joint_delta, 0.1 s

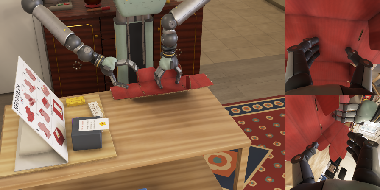R joints 81 72 -117 115 -4 15 46, 500 -160 92, 35 81 -47, -6 52 85, 79, tips 0 -49 145, 23 48 147, 0 47 146, -23 48 146. L joints 97 13 -118 99 -62 3 86, 477 37 20, 0 -1 -100, -1 100 -1, 72, tips 0 46 145, 23 -44 146, 0 -44 146, -23 -44 146. Torso joints 691. Base. Camera 2059 -471 934, -84 20 -51, 24 97 -2

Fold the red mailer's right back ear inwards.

R486453526434511464540501t500500500i500500500m500500500r500500500 L490494494489505497496500t500498500i500497501m500497500r500499501 B500500500
